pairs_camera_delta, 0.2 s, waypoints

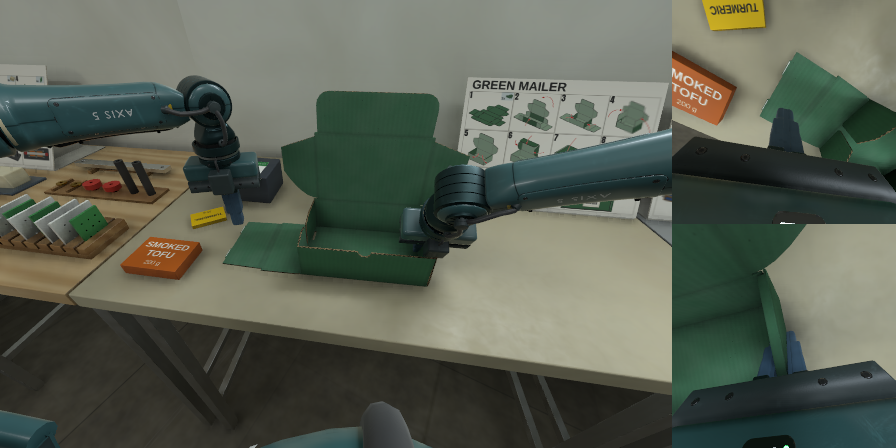R 169 44 523, 7 38 92, 99 9 -11, 9. L -190 -13 513, 0 79 62, 98 -12 15, 0. Base. Head 9 38. Camera 382, 0 -79 -62

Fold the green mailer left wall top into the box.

R: position x=+1 y=+9 z=+12 rotation rx=+0.6 ry=+0.6 rz=+0.1 grip=-2 | L: position x=-27 y=+14 z=+24 rotation rx=+0.0 ry=+10.3 rz=+8.7 | base forward=+0 left=+0 turn_left=+0.0
